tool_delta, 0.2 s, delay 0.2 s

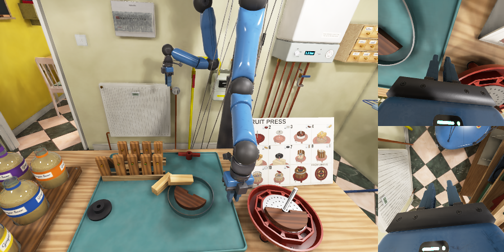R -130 417 1231, 0 100 0, 41 0 -91, 30. L 192 574 425, 0 100 2, 99 0 15, 17. Base. Camera 617, 2 53 85, 100 -5 0

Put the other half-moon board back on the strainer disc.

R500500500 L512487467506517442540 B500500500
